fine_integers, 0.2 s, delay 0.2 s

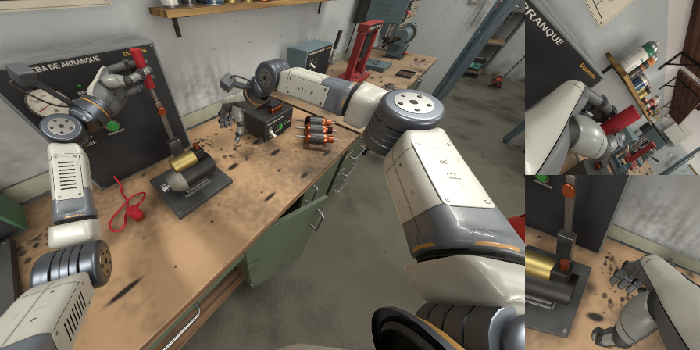R 606 -27 1054, -5 27 -96, 90 43 7, 68, tips 15 5 124, 21 88 125, 4 88 125, -12 88 121, -28 91 109. L 660 154 1224, 34 -93 15, -92 -36 -14, 9, tips 16 -35 123, 21 -61 126, 4 -58 125, -13 -59 121, -28 -61 109. Camera 119 -18 1372, 66 -15 -74, -22 -97 0
60618,-2663,105412,-15587,-24894,-2962,6801,1526,517,12402,2053,8815,12514,354,8820,12487,-1216,8845,12142,-2754,9067,10858,66036,15372,122406,12831,-10436,16602,934,1599,-3526,12337,2094,-6095,12597,372,-5826,12514,-1276,-5860,12122,-2770,-6067,10933

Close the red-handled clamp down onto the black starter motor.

60515,-2679,105491,-15589,-24904,-2974,6816,1535,480,12385,2049,8833,12514,357,8838,12489,-1210,8790,12174,-2750,9108,10861,61527,12640,121143,12125,-13500,16827,25,1578,-5032,11831,1973,-4483,12093,466,-5116,12304,-1176,-5659,12022,-2735,-5819,10931
